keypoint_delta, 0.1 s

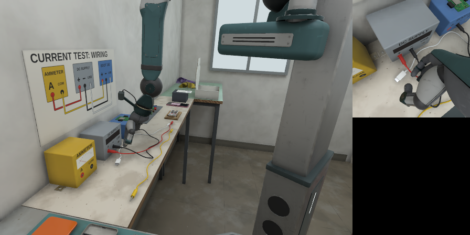R -167 350 659, -19 78 -60, -31 53 79, 11, tips 18 29 106, 17 66 108, 7 44 74. Base. Camera 412, 1 33 94, 100 -4 0

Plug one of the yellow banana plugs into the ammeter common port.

R503503476514505503505502500t500500501i500500500m500500500 B500500500
